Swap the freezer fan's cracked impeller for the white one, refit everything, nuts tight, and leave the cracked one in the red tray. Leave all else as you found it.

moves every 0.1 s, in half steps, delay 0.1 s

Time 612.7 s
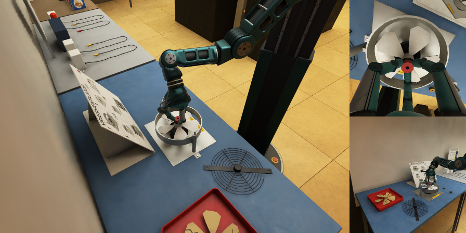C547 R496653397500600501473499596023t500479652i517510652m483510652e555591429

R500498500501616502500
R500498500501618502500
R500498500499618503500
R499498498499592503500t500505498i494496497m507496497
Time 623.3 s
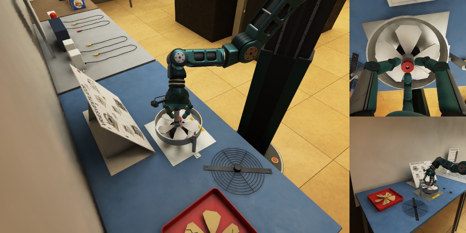C547 R496653396501600500507500600037t500473653i523513653m476514652e560596431

R500460500
R504456498
R521456488497494503500
R542462477493488510500
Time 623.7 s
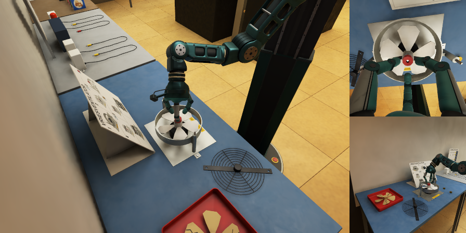C547 R496645396500600500507500600040t500472653i524514653m476514652e560596431

R569476464487482515500
R589490453482478519500
R600500448480476520500
R599502446480474520500
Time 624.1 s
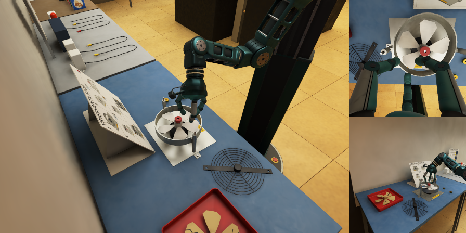C547 R511640388489599489493510599040t500472653i524514653m476514652e573602432

R597504447480474520500
R595508448479474521500
R595514448479474521500
R595520448480474520500
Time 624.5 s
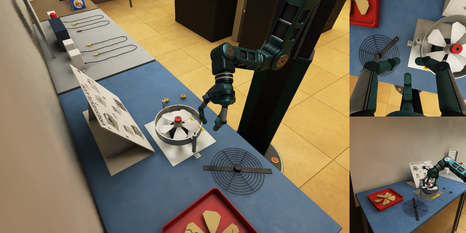C547 R531641377478594472472522594040t500472653i524514653m475514652e593609436

R590524451480476520500
R581526457481478517500
R572522461482480515500
R561522466486482513500
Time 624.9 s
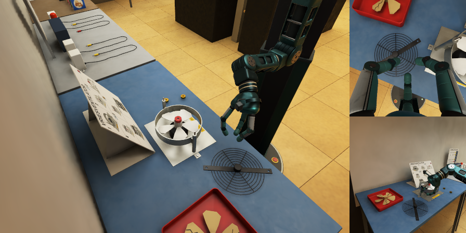C547 R548646367472586457454528584040t500472653i524514653m475514652e608610444

R544524471490486511500
R530526475493490508500
R513522481495494502500
R501520488
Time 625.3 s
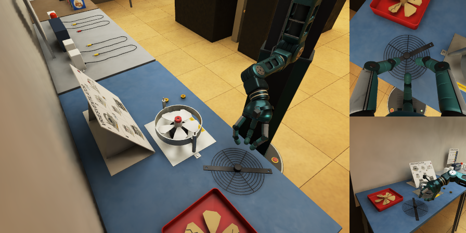C547 R557651361470580448445530578040t500472653i524514653m475514652e613609449

hold
R499504498
hold
hold
R498504495505500498500
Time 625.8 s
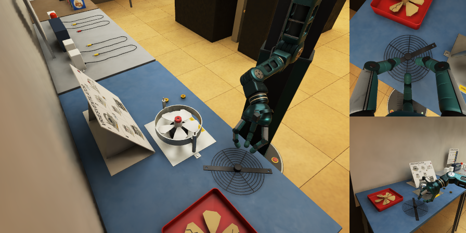C547 R557653360471580448445531577040t500472653i524514653m475514652e612609448

R493508490513500494500
R492512486519500489500
R490516483522502486500
R488520479527502483500
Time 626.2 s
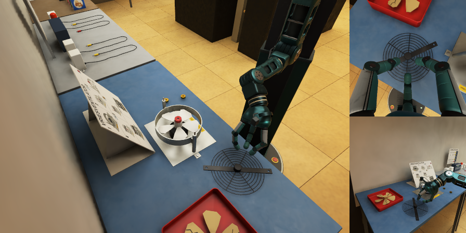C547 R556654358474585454446527580040t500472653i524514653m475514652e609610445

R487522477531500481500
R486522478533500481500
R487522477533502481500
R487520477532502483500
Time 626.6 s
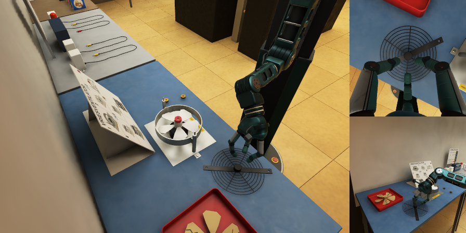C547 R554659354485595473449516584040t500472653i524514653m475514652e598609433

R488520479528500485500
R488522483525500487500
R492526486521502488500t500502500i498499500m502499500
R494532492514502492500t500506498i493496497m506497498
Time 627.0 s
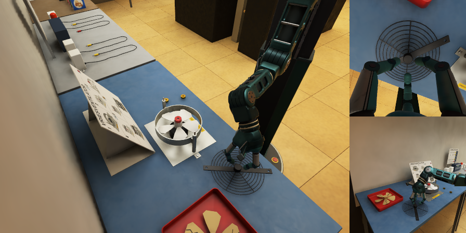C547 R551664351496600494451503587040t500472653i524514653m475514652e588605420

R498538495t500503500i498499500m501499500
R499534498t500505500i496498500m503498500
R501524502m502499501
R500512500t500504500i497498500
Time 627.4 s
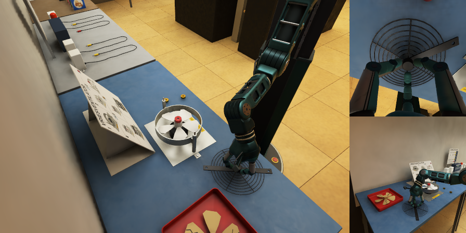C547 R551671350500600500451500587032t500476652i521512652m478513652e584602415

Rt500505500i496498500m503498500
Rt500505500i496498500m504498500
Rt500499500i499499500m504498500
Rt500505498i494497497m506497497
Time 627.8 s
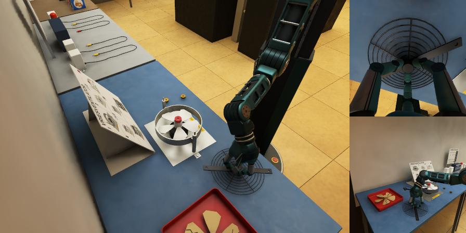C547 R551672350500600500451500587024t500481653i518510653m481511653e584602415

Rt500513493i484491491m516491491
R500498500t500516492i481489489m518489489
R498482501
R498462501500502500500t500515493i481489489m519489489
R494442505500510500500t500517491i479488487m521488487
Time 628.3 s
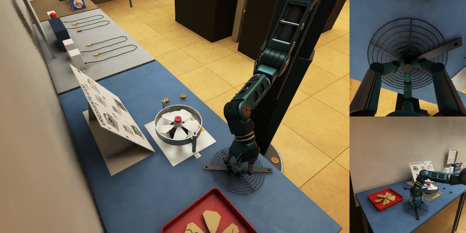C547 R551670350499600500452500587021t500482652i516510652m483510652e584602415

R492426510500516500500t500518491i477487486m523487486
R488410512500522500500t500520490i475486484m525486484
R484400514500526500500
R481396515502530499500
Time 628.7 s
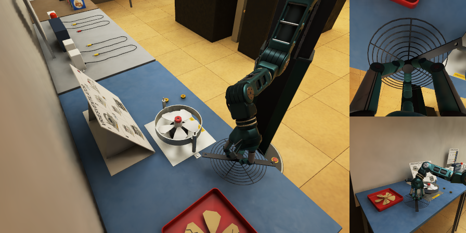C547 R549654352499600500463500593021t500482652i516509652m483510652e585603418

R473400523502532499500
R454422539500534500500
R435450556500534500500
R422476566502532499500
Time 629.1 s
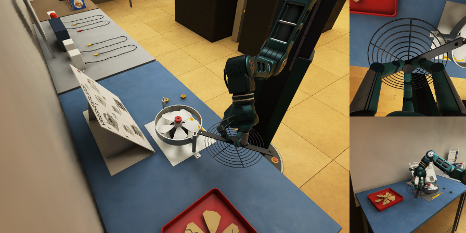C547 R541637358500600500485500599021t500482652i516509652m483510652e583603419

R418490570500530500500
R416498571500528500500
R418500570501528502500
R418498570503530501500
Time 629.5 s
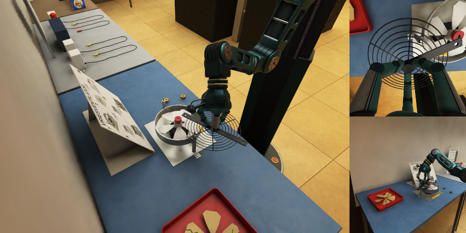C547 R524635372500600499506501600021t500482652i516509652m483510652e577602423

R420498571501530502500
R422498566500528500500
R430498563500524500500
R437496555501522502500
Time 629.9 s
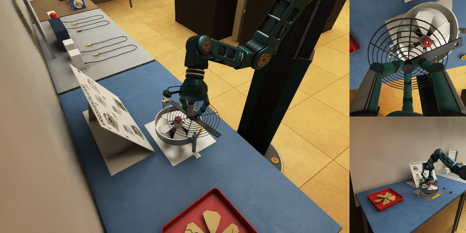C547 R508635386500600500527500596021t500482652i516509652m483510652e571600427

R446500546501518502500
R457506537501516502500
R470512527501512502500
R483516516
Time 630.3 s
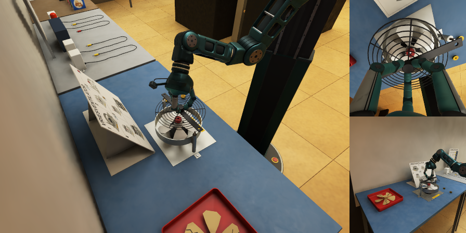C547 R497636395500600500539500592021t500482652i516509652m483510652e565598430

R494516505
R500510500500500500500
hold
hold
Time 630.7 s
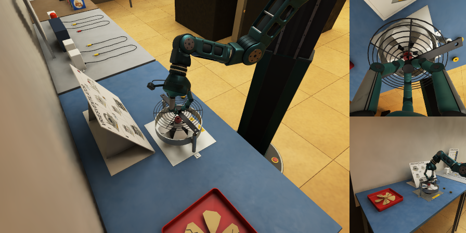C547 R496639396500600500540500591021t500482652i516509652m483510652e564598430

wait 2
R500500500
hold
R498502501
R498506501
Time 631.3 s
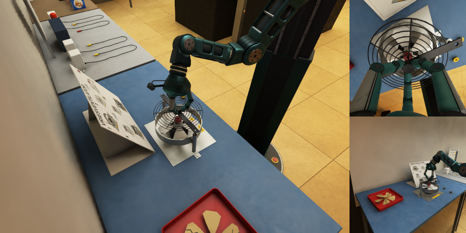C547 R496639396500600500540500591021t500482652i516509652m483510652e564598430

R500508500
R502510499
R502510499
R500510500
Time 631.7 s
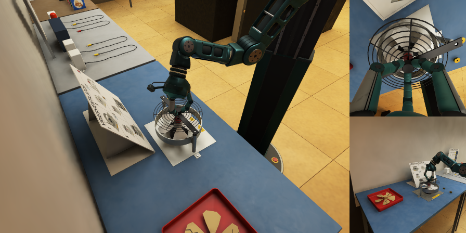C547 R496641396500600500540500591021t500482652i516509652m483510652e565598430

R500510500
R500510500
R500508500
R500508500
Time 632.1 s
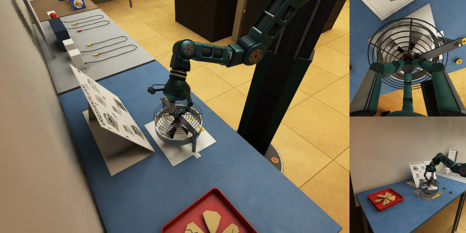C547 R495644396500600500540500592021t500482652i516509652m483510652e565598430

R501508502
hold
hold
Rt500510495i487492493m513492493
Rt500501500i499500500m501500500
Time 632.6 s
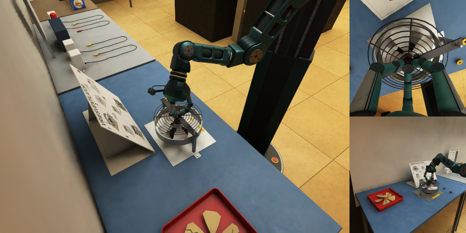C547 R495645396499600500540500591021t500482652i516509652m482510652e565598431

Rt500499500i501500500m499500500
Rt500499500i501501500m499501500
Rt500498500i501501500m499501500
Rt500498500i502501500m498501500
Rt500497500i503502500m497502500
Rm498501500
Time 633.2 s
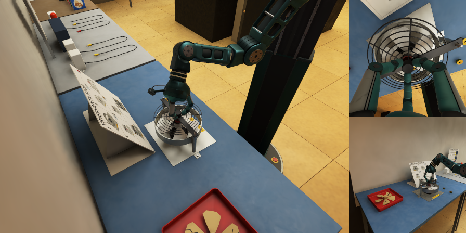C547 R495645396500600500540500591028t500479652i519511652m480512652e565599431

Rt500497500
hold
Rt500498500i501501500
hold
Rm499500500
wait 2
R500486500t500497500i502501500m498501500
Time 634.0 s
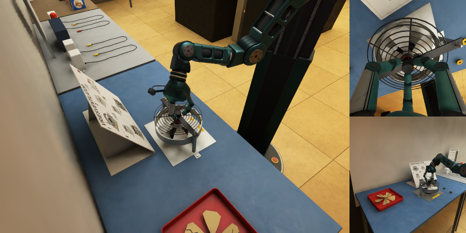C547 R495645396500600500540500591034t500475652i522513652m478513652e565599431

R500472500
R499458498t500498500
R502452504500502500500
R500454524499506507500
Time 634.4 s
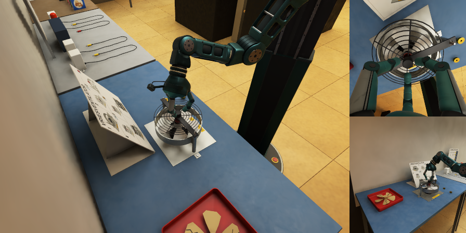C547 R495639396499600500540500591038t500472652i524514652m476514652e564598430

R500464553498510516500
R501480579496514526500
R502494596497516532500
R501504603496518535500
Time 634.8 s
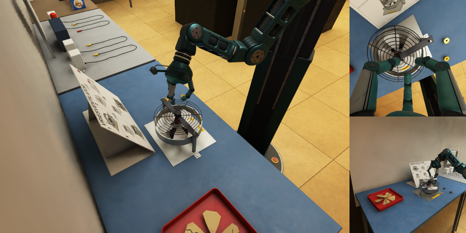C547 R495632408486599498547508588039t500472652i524514652m476514652e569601435

R500510601496520535500
R499524595496520535500
R500540588497518537500
R500552581498518534500
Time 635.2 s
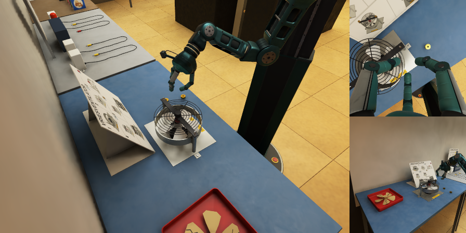C547 R494635428462592498554524580039t500472652i524514652m476514652e586607442

R499556575497518532500
R499550566498516529500
R500546557498514525500
R496542544498510521500
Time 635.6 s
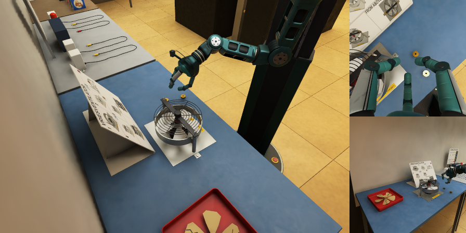C547 R493646443442582502557538573039t500472652i524514652m476514652e600610443

R493538532499508513500
R490530518501504508500
R488522508
R492512501500500500500
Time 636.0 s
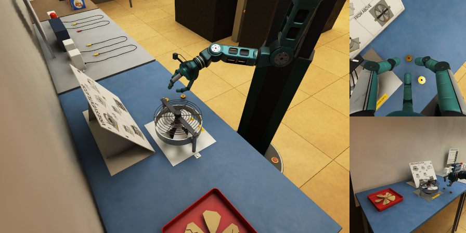C547 R491653449435576504556544570039t500472652i524514652m476514652e602610443

hold
hold
R496504500499500494500
R491508500500500485500
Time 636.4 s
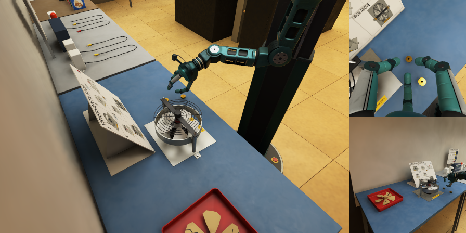C547 R490654449436577504557544570039t500472652i524514652m476514652e601610444

R485512500498500477500
R482516499498500470500
R478518501498500466500
R477520502498500461500
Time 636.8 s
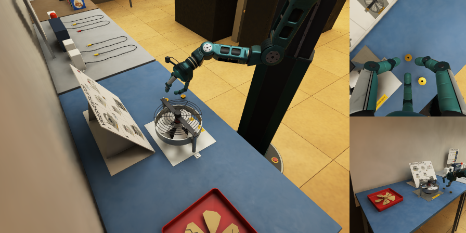C547 R488657449450587503563534570039t500472652i524514652m476514652e594609445

R475522503497500460500
R477522502497500460500
R477522502498500461500
R478520501497500464500
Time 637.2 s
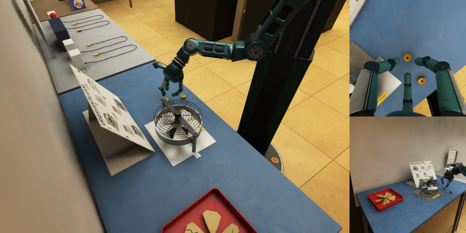C547 R484662450476597502570516569039t500472652i524514652m476514652e577604448

R481520502497500469500
R483522501499500474500t500502500i499499500m501499500
R489532500499500483500t500504499i496498499m504498499
R496538500499500492500t500502500i499499500m501499500
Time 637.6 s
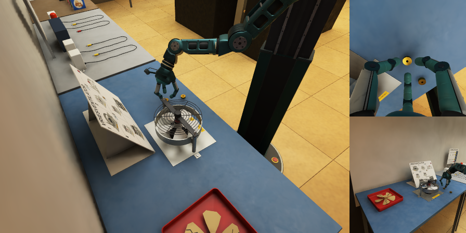C547 R480667450497600501572501569038t500473652i523514652m477514652e560596451

R500536500t500505500i496498500m503498500
R500526500m503498501
R500514500500500500500t500504500i497498500
Rt500505500i496498500m504498500
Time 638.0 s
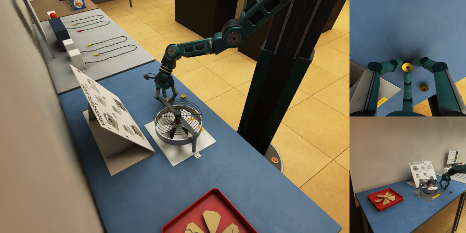C547 R480673450500600500572500569029t500478652i520511652m480512652e554591452

Rm505497500
Rt500504500i496498500m505497500
R500500500t500499500i496498500m500500499
Rt500501500i499499500m503498499
Rt500507497i494496496m509495495
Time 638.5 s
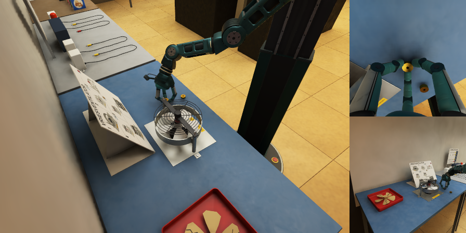C547 R480674450500600500572500569022t500481653i517510653m482510653e553591452

R500494500500494500500t500511495i489494494m514492493
R500484500500488500500
R499472498500480500500m512493494
R501464493500474500500
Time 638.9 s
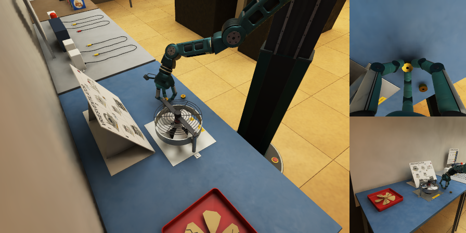C547 R480672450500600500569500572020t500482652i516509652m484509652e553591452

R500452485500470500500
R500444480500466500500
R500440476500464500500t500510496m512492494
R500440476500462500500t500511495i488493494m514491493
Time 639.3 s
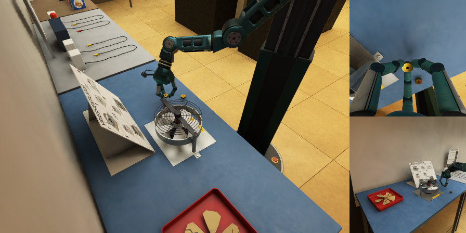C547 R480663447500600500553500585020t500482652i516509652m484509652e553591451

R500438476500462500500t500513495i486492493m515490492
R500436476499462498500t500513494i486491492m516490492
R499438474499462498500
R499440474499462498500m516490491
